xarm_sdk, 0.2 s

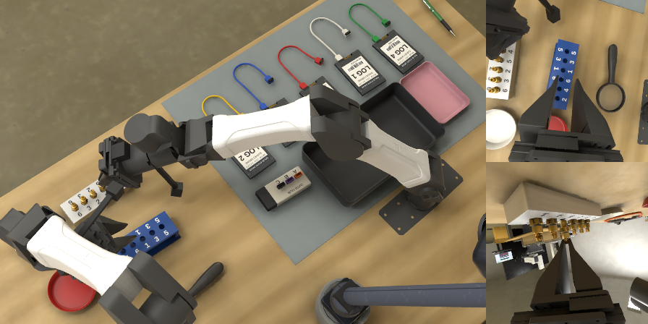R 481 197 59, 51 70 -51, -80 60 1, 6. L 348 238 120, -6 -57 -82, -100 6 3, 26. Camera -85 445 1384, 29 -33 -90, -66 -75 6
right.set_servo_cartesian([481.5, 196.9, 58.6, 178.4, 59.5, -128.0])
right.set_gripper_position(73)
left.set_servo_cartesian([348.1, 237.8, 120.1, 177.9, -34.9, -92.0])
left.set_gripper_position(294)

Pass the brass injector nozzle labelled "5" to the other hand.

right.set_servo_cartesian([479.8, 196.0, 77.1, 178.7, 59.4, -127.4])
right.set_gripper_position(16)
left.set_servo_cartesian([348.0, 237.9, 119.9, 178.0, -34.9, -92.1])
